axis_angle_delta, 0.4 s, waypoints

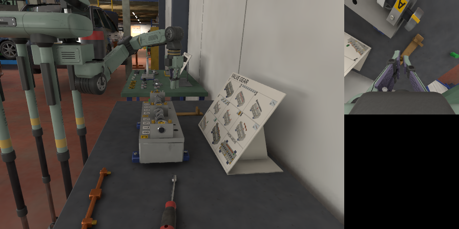R 623 36 180, 1 0 -100, -62 79 0, 6. Base. Camera 525 -1101 418, 8 94 -33, 100 -8 2

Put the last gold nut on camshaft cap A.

position: -4.8 -5.6 2.1; rotation: -0.01 0.01 1.00 38.2; gripper: 0.0
